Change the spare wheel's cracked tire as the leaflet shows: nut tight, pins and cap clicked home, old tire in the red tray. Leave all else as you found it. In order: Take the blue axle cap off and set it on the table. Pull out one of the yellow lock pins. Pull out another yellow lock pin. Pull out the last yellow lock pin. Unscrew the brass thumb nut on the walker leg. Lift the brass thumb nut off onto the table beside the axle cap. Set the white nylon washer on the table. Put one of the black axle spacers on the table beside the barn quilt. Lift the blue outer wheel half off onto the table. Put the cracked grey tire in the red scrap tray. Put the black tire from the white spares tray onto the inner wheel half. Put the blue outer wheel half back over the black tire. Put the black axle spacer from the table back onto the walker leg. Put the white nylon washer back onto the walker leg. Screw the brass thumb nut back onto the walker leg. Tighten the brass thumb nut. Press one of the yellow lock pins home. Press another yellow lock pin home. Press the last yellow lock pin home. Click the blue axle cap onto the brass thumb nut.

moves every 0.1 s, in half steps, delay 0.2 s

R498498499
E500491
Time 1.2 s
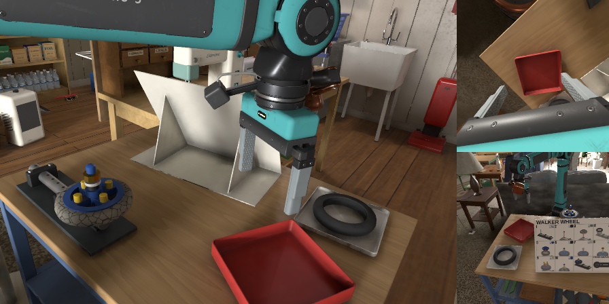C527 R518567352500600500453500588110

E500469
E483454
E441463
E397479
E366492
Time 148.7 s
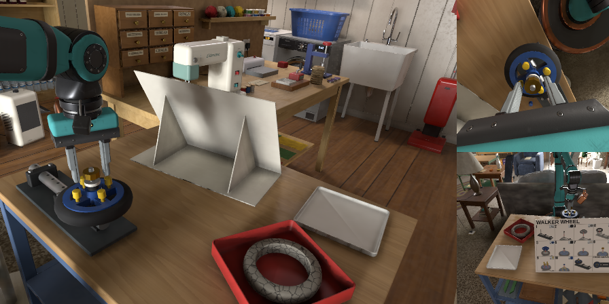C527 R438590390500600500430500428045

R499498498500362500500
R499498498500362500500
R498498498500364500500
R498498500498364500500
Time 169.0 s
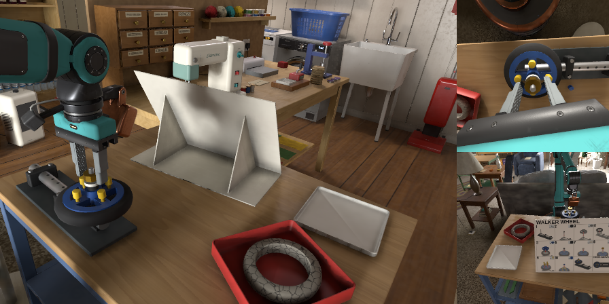C527 R438591390500600500404500529045

R500498498500362500500
R498498498500362502500
R498498499499362502500
R498498499499364502500
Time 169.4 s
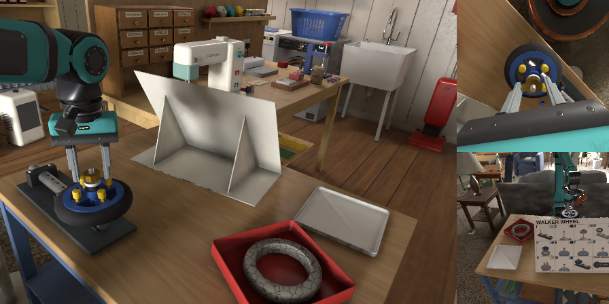C527 R438591390500600500413500451045

R498498499500368500500
R499498498500404500500
R499498498500446500500
hold
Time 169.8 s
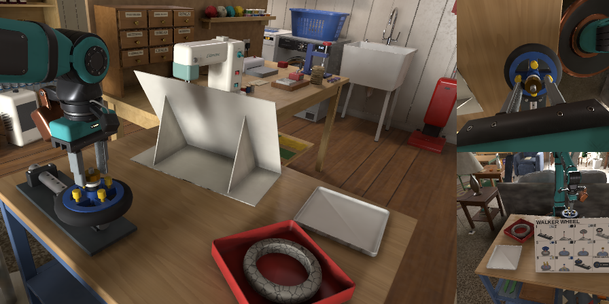C527 R438591390500600500469500405045

hold
hold
hold
R498498499500546500460
R498498499500590500460
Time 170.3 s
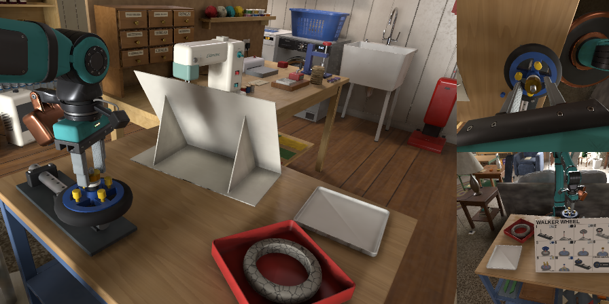C527 R438591390500600500478500403045

R498498499500624500460
R500498500502634499490
R500498500502638499490
R500498500501638499490
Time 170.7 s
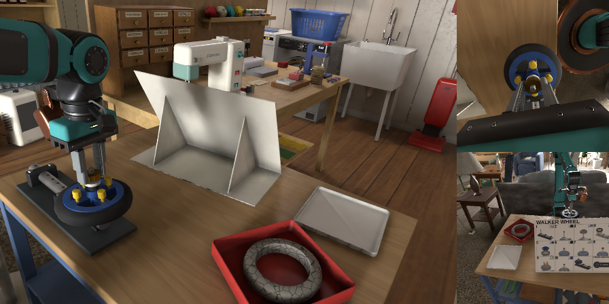C527 R438591390500600500434500425031

R500498500501640498500
R500498500501638498500
R500498500500638498500
R500498500500634498500
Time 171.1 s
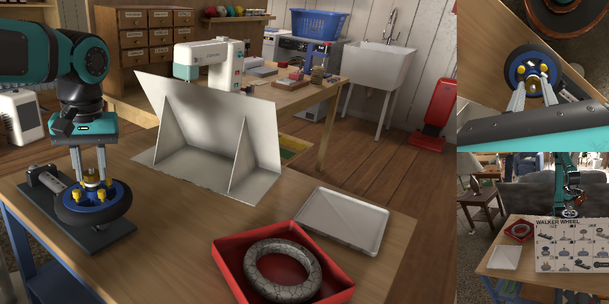C527 R438591390499600500400499497031

R500498500499612498500
R500498500499584498500
R500498500499564498500
R500498500499556499500
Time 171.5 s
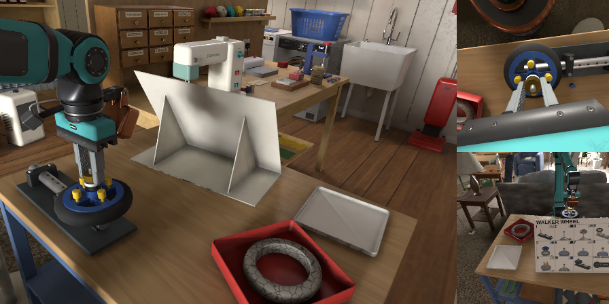C527 R438591390499600500423499564031

R500498500499554499500
R500496500498554499500
R500496500498554499500
R500496500499554497500
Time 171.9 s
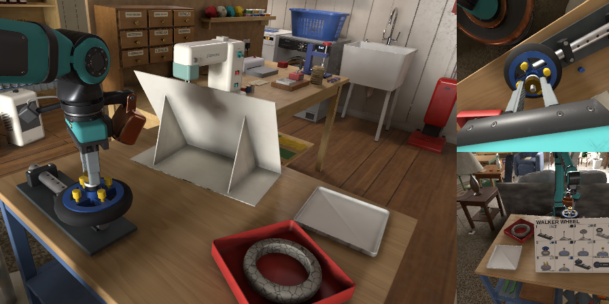C527 R438591390499600500449499586031

R500496500499554497500
R500496500499552497500
R500496500498542499500
R498498498500496500500
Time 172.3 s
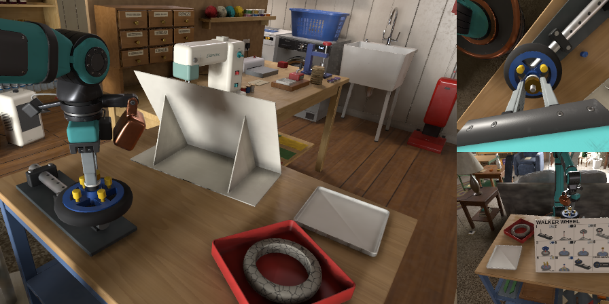C527 R438591390500600500474499596031

hold
hold
hold
hold
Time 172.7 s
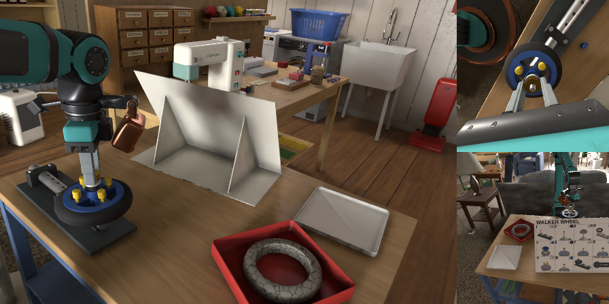C527 R438591390500600500482500598031

R496498499502502500500
R496496501502508500500
hold
hold
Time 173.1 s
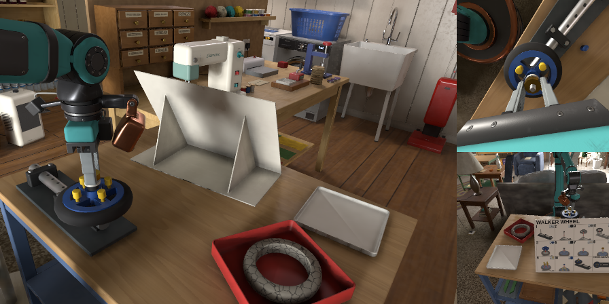C527 R438591390500600500481500598031

hold
hold
R496496499502508500500
R496496499502514500500
hold
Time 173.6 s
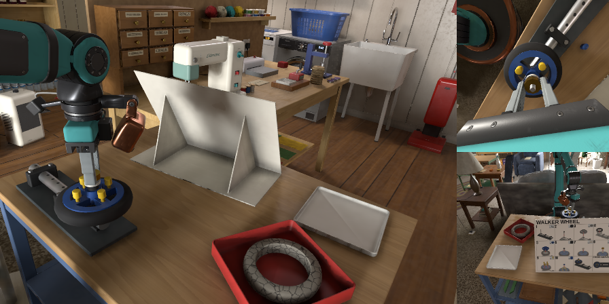C527 R438591390500600500483500598031

hold
hold
hold
R494496499502508500500
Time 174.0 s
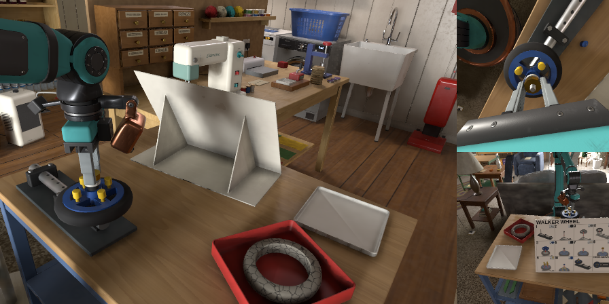C527 R438591390500600500488500599031

R494496499502514500500
hold
hold
R496496500500504502500
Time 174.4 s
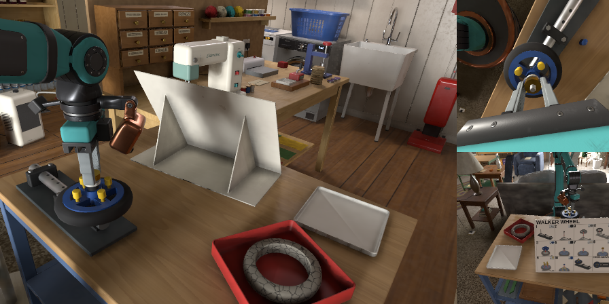C527 R438591390501600501492499600031

hold
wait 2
R496496500500508500500
R496496500500512500500
R496496500500512500500
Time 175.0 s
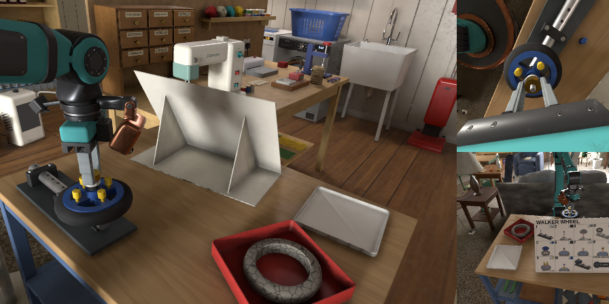C527 R438591390500600500493500600031

hold
hold
hold
R498496500502508500500
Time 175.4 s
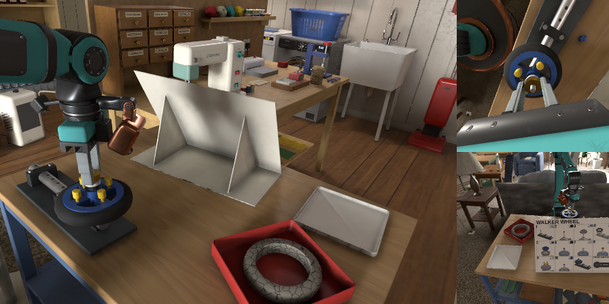C527 R438591390500600500498500600031

R498496500502512500500
R498496500502512500500
hold
hold
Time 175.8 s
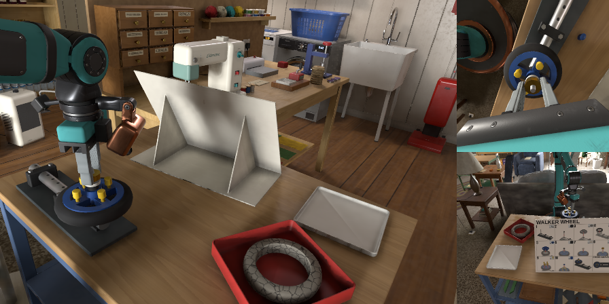C527 R438591390500600501503499600031

hold
R498496500500508500500
R498496500500512500500
R498496500500512500500
hold
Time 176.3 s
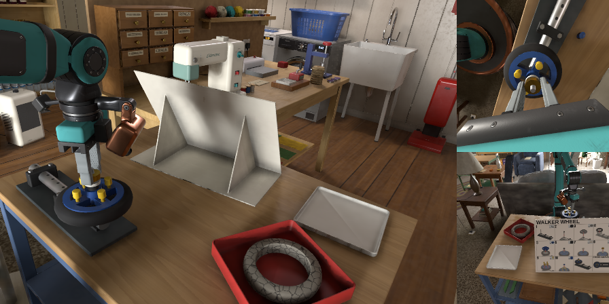C527 R438591390500600500505500600031

hold
hold
R498498500500506500500
R498498500500512500500
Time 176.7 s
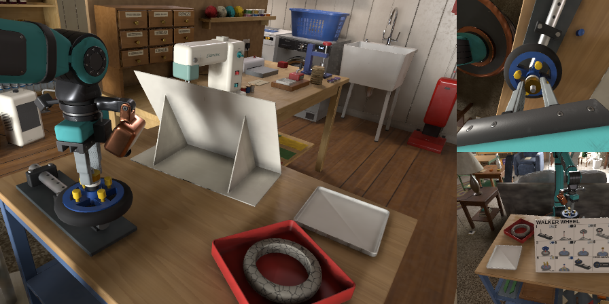C527 R438591390500600500509500600030

hold
hold
hold
hold
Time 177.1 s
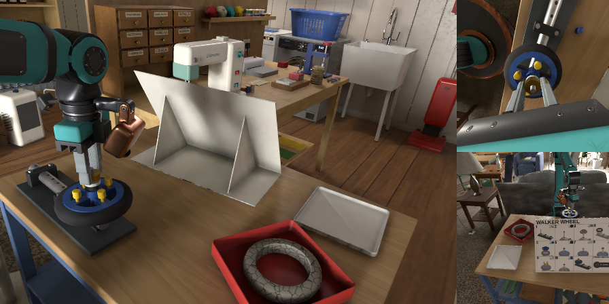C527 R438591390500600500514500599030

R500498500502508500500
R500498500502512500500
hold
R498498500500506500500
hold
